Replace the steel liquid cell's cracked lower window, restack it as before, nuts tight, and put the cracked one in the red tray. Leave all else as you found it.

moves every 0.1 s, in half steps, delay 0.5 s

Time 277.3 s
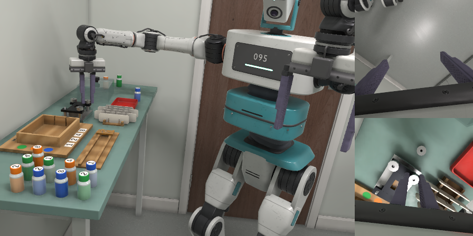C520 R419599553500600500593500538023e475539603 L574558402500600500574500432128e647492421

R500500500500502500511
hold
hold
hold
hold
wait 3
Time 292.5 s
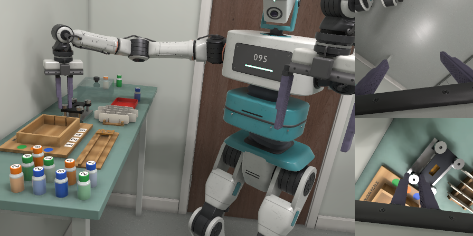C520 R404599532500600500590500544023e466545572 L574558401500600500574500432128e647493421

hold
R500500500500500500500
R500498500500492500500
R500498500500450500500
R500500500500406500500
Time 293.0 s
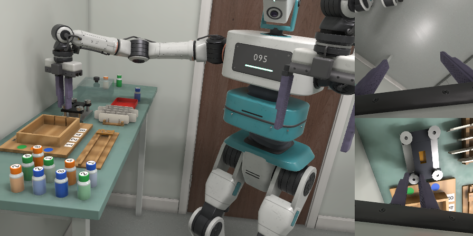C520 R403599532500600500593500463023e466546572 L574558401500600500574500432128e647493421

R498500500500388500500
R500500500500384500500
R500500500500382500500
R500500500500382500500
R500500498500384500500
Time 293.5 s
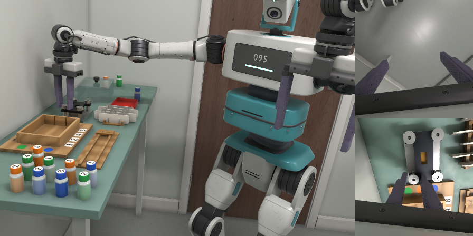C520 R404599532500600500598500479033e466546572 L574558401500600500574500432128e647493421

R500500500500384500500
R498500500498384500500
R498500500498384500500
R500498500500384500500
R500498500500382500500
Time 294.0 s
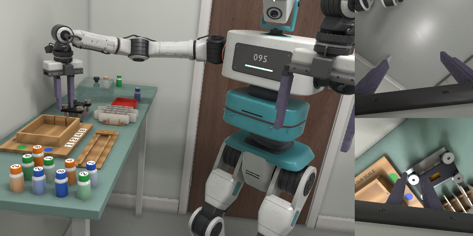C520 R404599532500600500563500578033e466545572 L574558401500600500574500432128e647493421

R500500500500382500500
R500502500500384500500
R500500500500384500500
R500500500500384500500
R500500500500384500500
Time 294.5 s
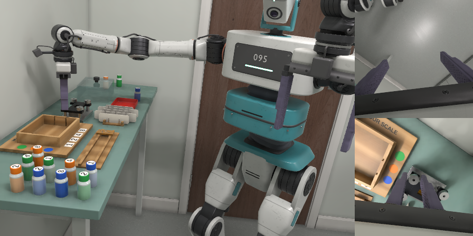C520 R403599532500600500458500591033e466543573 L574558401500600500574500432128e647493421

R500500500500384500500
R500500500500384498500
R500500500500384498500
R500500500500382500500
R500500502500386500500
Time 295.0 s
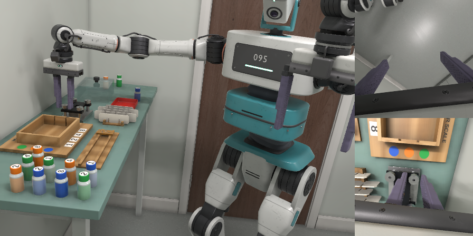C520 R403599532500600500400500501033e466543573 L574558401500600500574500432128e647493421

R500500502500402500500
R500500500500422500467
R500500500500454500500
R500500500500482500500
R500500500
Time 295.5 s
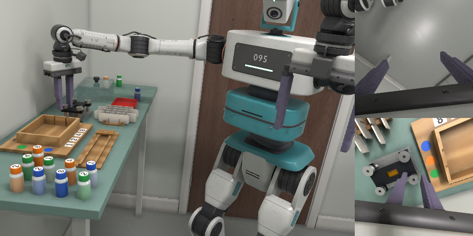C520 R403599532500600500456500410033e466542573 L574558401500600500574500432128e647493421

hold
hold
hold
hold
R500500500500548500500
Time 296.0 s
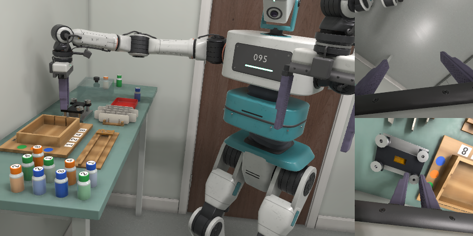C520 R403599532500600500514500401025e466541573 L574558401500600500574500432128e647493421

R500500500500596500500
R500500500500612500500
R500500500500614500500
R500500500500614500500
R500500500500614500500
R500500500500614500500
R500500500500612500500
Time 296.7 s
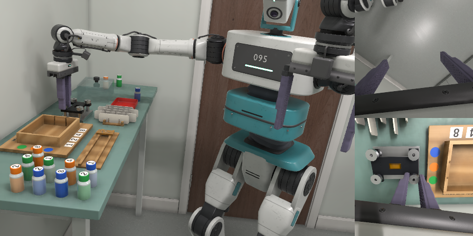C520 R403599532500600500468500405023e466542573 L574558401500600500574500432128e647493421

R500500500500612500500
R500500500500614500500
R500500500500614500500
R500500500500614500500
R500500500500614500500
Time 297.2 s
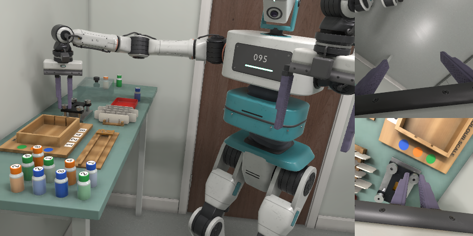C520 R403599532500600500403500475023e466542573 L574558401500600500574500432128e647493421

R500500500500614500500
R500500500500614500500
R500500500500614500500
R500500500500614500500
R500500500500614500500
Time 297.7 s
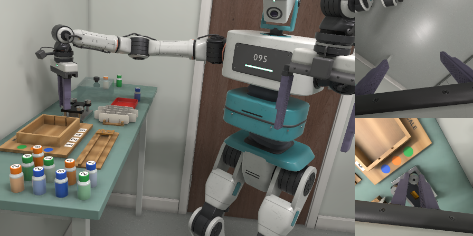C520 R404599532500600500432500574023e466543573 L574558401500600500574500432128e647493421

R500500500500612500500
R500500500500612500500
R500500500500614500500
R500500500500614500500
R500500500500614500500
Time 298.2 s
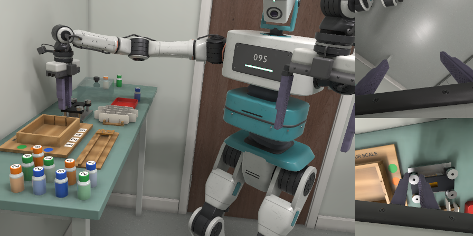C520 R404599532500600500545500590023e466544573 L574558401500600500574500432128e647493421

R500500500500606500510
R500500500500566500500
hold
hold
R500500500500492500500
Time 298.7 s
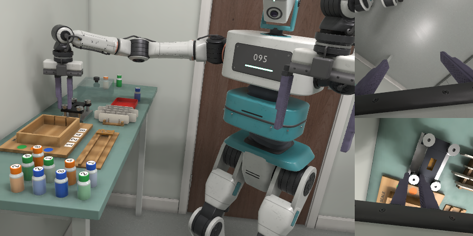C520 R403599532500600500600500502023e466545572 L574558401500600500574500432128e647493421

R500500500500450500500
R500500502500406500500
R500500500500386500500
R500500498500384500500
R500500500500384500500
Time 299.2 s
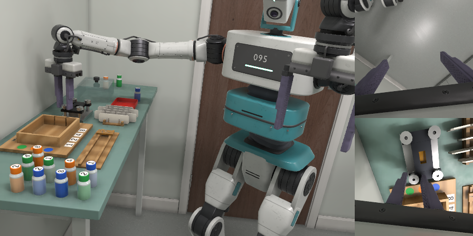C520 R403599532500600500593500463033e466546572 L574558401500600500574500432128e647493421

R500498500500384500500
R500500500500384500500
R500500500500382500500
R500500500500382500500
R500500500500384498500
